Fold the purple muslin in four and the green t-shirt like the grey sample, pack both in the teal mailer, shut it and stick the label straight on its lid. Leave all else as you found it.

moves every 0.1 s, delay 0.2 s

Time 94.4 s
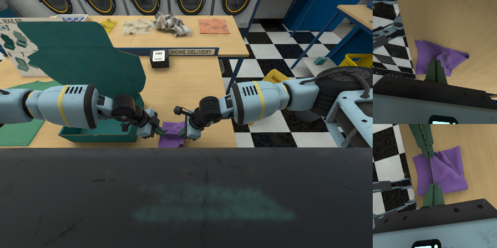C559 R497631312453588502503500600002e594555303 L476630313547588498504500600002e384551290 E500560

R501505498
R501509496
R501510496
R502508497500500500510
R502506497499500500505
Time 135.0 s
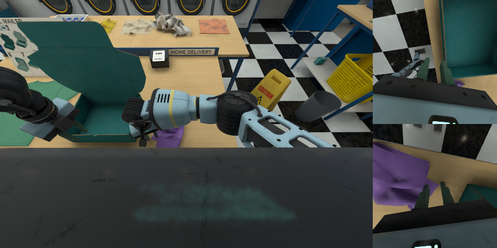C559 R463639313504600501408504461028e535569299 L410600298500600500538500593027e356538243 E500560

R500503500
R500503500
R500502500500500500496
R500503500
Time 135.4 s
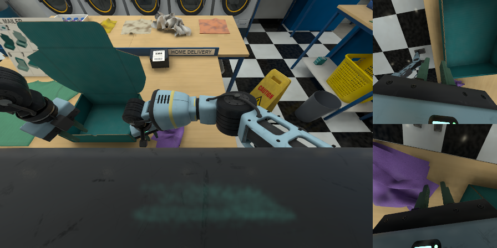C559 R463640313504600501408504461028e535569299 L410600298500600500538500593027e356538243 E500560

hold
hold
R499502500500500501495
hold
hold
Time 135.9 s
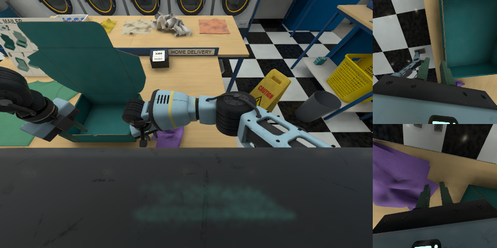C559 R463640313504600501408504461024e535569299 L410600298500600500538500593027e356538243 E500560

hold
R500502500500500501495
hold
hold
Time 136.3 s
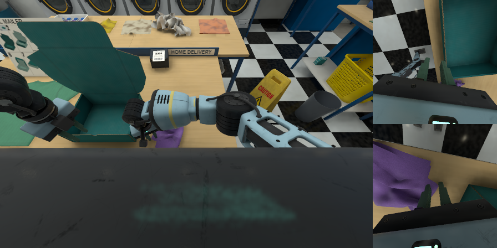C559 R463640313504600501408504461015e535569299 L410600298500600500538500593027e356538243 E500560

hold
R499502499500500500496
hold
hold
R500502500
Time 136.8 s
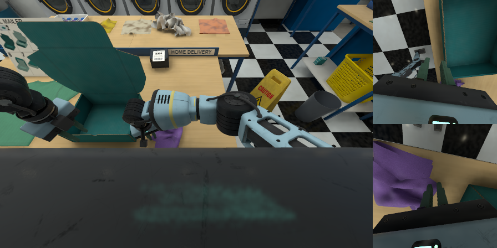C559 R463640313504600502408504461011e535569299 L410600298500600500538500593027e356538243 E500560

R500502500499500501497
hold
hold
hold
